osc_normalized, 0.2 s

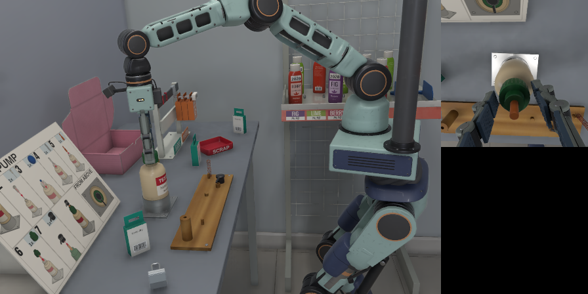R 522 400 169, 0 0 -100, 55 -84 0, 53. Base. Camera -109 1242 574, 42 -83 -37, -90 -42 -7

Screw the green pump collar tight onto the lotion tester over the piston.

[-0.004, 0.002, -0.001, -0.001, 0.000, 0.210, 0.23, 0.000, 0.000, 0.000]
